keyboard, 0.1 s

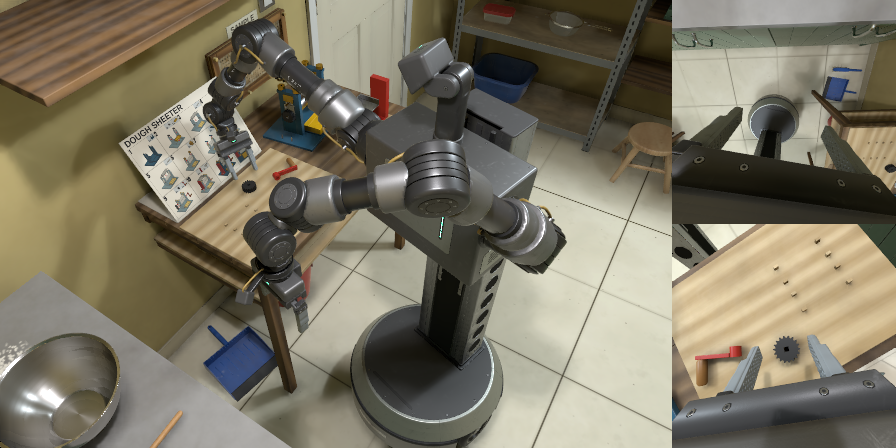R -354 1127 1297, 29 87 -40, -81 0 -59, 64. L -148 885 600, 0 100 0, -66 0 76, 110. Base. Camera 1213, -4 73 68, 100 5 0

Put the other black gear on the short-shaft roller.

R> f10 q1
